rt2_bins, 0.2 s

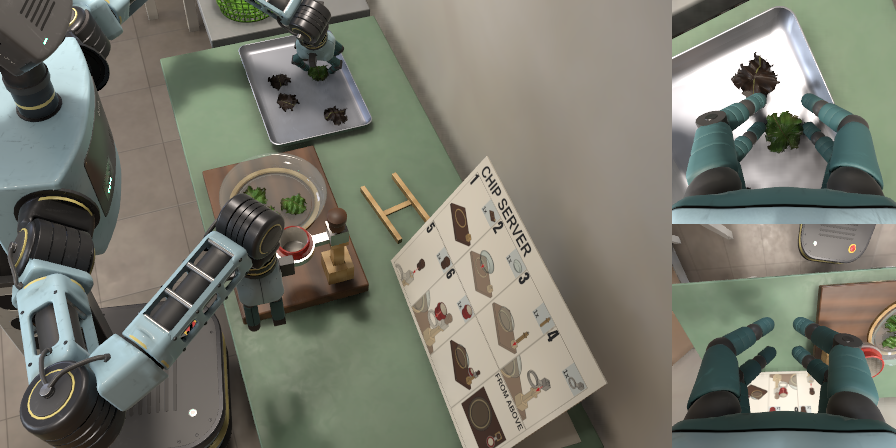R 362 -300 200, 0 1 -100, -12 99 1, 18, tips 19 -17 131, 19 17 131, -19 17 131, -19 -17 131. L 535 433 28, 13 44 -89, 96 -27 0, 35, tips 19 26 131, 19 -26 131, -19 -30 132, -19 30 132. Base. Camera 394 -864 1200, 8 58 -81, 99 -13 1

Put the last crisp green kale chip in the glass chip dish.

0 128 128 128 128 128 128 213 128 128 128 128 128 128 128 128 128 128 128 128 128 128 133 130 129 128 165 128 128 128 128 128 128 128 128 128 128 128 128 128 128 128
